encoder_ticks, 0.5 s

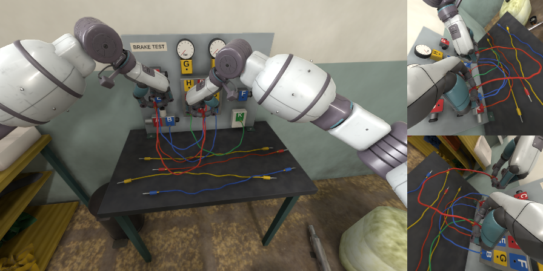R joints 108 34 -62 101 71 -74 -25, 806 -28 224, 35 -17 -92, 21 97 -10, 0, tips 23 42 133, 27 70 136, 9 56 79. L joints 107 45 -55 106 75 -77 -24, 794 148 275, 34 19 -92, -34 94 7, 0, tips 24 -44 133, 27 -71 135, 9 -56 79. Torso joints 314. Base. Head -3 38. Camera 255 -4 557, 79 -3 -62, -4 -100 0
3282,2438,1340,3197,2856,1203,1761,0,23,42,133,27,70,136,9,56,79,3268,2560,1426,3248,2896,1167,1772,0,24,-44,133,27,-71,135,9,-56,79,314,0,0,2048,2020,2481

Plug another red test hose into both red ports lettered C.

3290,2316,1340,2946,2950,1254,1488,0,25,55,128,29,59,130,9,56,79,3302,2482,1467,2999,3035,1165,1463,0,26,-55,128,30,-60,130,9,-55,79,314,0,0,2048,2020,2481
